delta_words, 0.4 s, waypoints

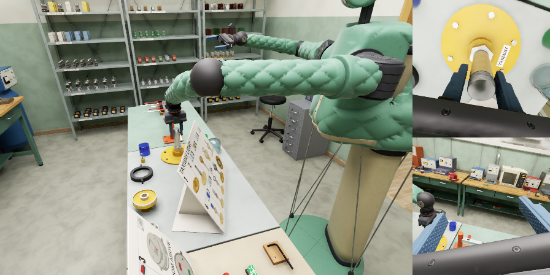R 32 145 1520, -90 7 -43, -42 -37 83, 110. L -171 558 1128, 1 100 0, 94 -1 33, 41. Base. Camera 1474, -1 46 89, 100 2 0

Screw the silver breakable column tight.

R right 0 L up 1 ccw 51 B500500500
